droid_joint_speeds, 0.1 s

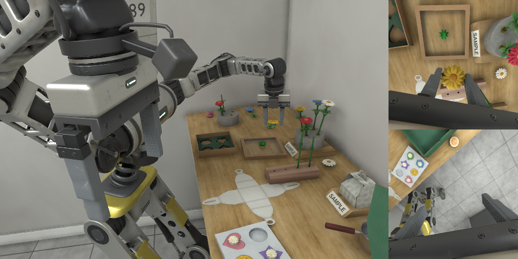R joints 1 141 6 69 139 -111 -9, 323 -461 1243, 0 0 -100, 0 -100 0, 110. L joints 105 64 -95 107 -85 100 136, 416 316 967, 1 10 -100, 100 5 1, 44. Torso joints 348. Base. Camera 496 -683 1418, -34 84 -43, 94 33 -9

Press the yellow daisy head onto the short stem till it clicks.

[-0.01, 0.00, 0.00, -0.01, 0.00, 0.00, 0.00, 0.00, 0.03, 0.34, 0.03, -0.41, -0.08, 0.29, 0.03, 0.62, 0.000, 0.000, 0.000, 0.00]
